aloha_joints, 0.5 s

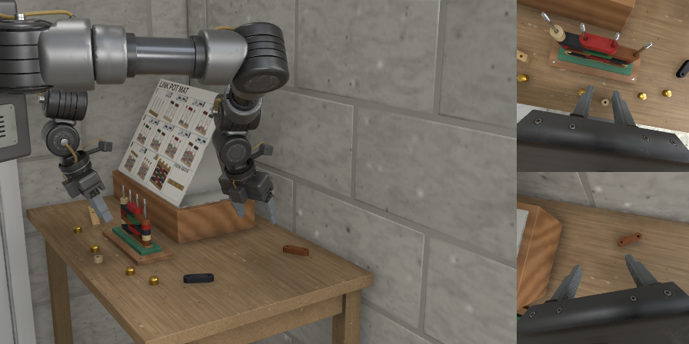R joints 90 44 -123 98 -40 -25 -42, 604 -341 99, 46 0 -89, 0 -100 0, 79. L joints 89 -11 -118 111 -67 -34 6, 405 -50 105, 36 -17 -92, -42 -91 0, 34. Torso joints 775. Camera -582 -1118 589, 81 53 -26, 54 -84 -1
[1.550, -0.190, -2.063, 1.945, -1.161, -0.602, 0.108, 0.31, 1.574, 0.765, -2.144, 1.702, -0.692, -0.441, -0.738, 0.72, 0.775]

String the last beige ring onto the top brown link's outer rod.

[1.383, -0.264, -2.135, 1.920, -1.248, -0.821, 0.219, 0.31, 1.459, 0.787, -2.127, 1.342, -0.501, -0.175, -1.104, 0.72, 0.774]
